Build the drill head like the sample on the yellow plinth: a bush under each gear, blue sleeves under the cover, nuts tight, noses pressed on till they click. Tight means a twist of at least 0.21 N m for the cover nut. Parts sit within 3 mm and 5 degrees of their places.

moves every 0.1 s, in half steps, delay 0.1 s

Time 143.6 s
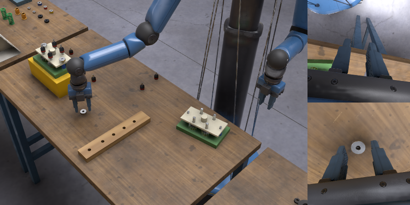C543 R427799558500600500599500517044e497723592 L618777543500600500572500431031e661731608

R502514500
R502504500
hold
R500500500500500500460
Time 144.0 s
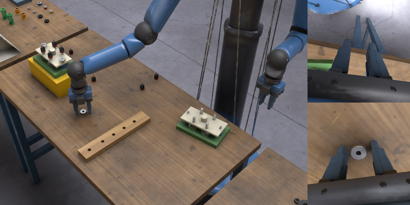C543 R427803558500600500599500517044e496723592 L618777543500600500572500431031e661731608

R500500500500500500460
R500500500500500500460
hold
R500498500500500500464
hold
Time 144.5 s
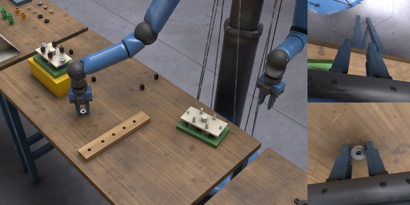C543 R427803558500600500599500517027e496723592 L618777543500600500572500431031e661731608

hold
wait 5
R506478499500498500500
R517460496500494500500
R544460489500484500500
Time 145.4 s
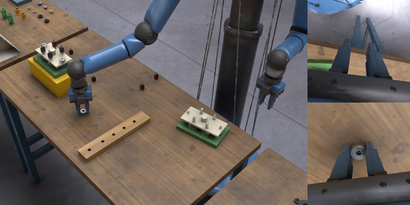C543 R428800557500600500598500518027e499724593 L618777543500600500572500431031e661731608

R570466484500476500500
R593474478500470498500
R605482475500464498500
R610484474500462500500
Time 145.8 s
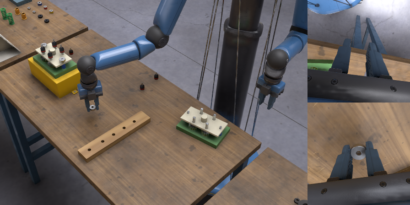C543 R441793554500600500594500533027e510730595 L618777543500600500572500431031e661731608

R608484474500464500500
R608484474500464498500
R610484472500462498500
R610486472500462498500
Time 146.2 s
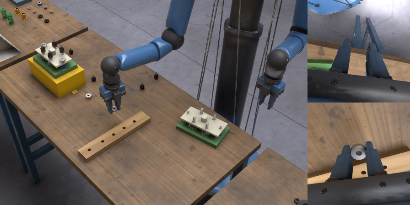C543 R465789548500600500581500558027e525735601 L618777543500600500572500431031e661731608

R608486474500464498500
R608484474500464498500
R610484472500462498500
R608484472500462498500
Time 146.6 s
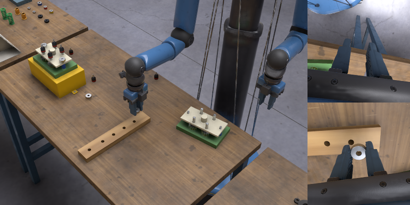C543 R489786542500600500562500578027e535737607 L618777543500600500572500431031e661731608

R608484472498464498500
R608484474498464498500
R608484474500462500500
R610484472500462500500
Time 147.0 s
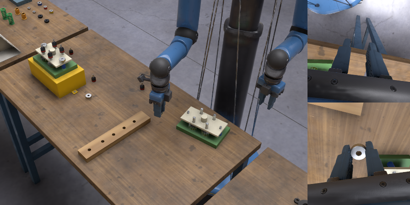C543 R512782536500600500538500593027e539737611 L618777543500600500572500431031e661731608

R610486472500464498500
R610488472500464498500
R610492472500462498500
R610498472500462498500
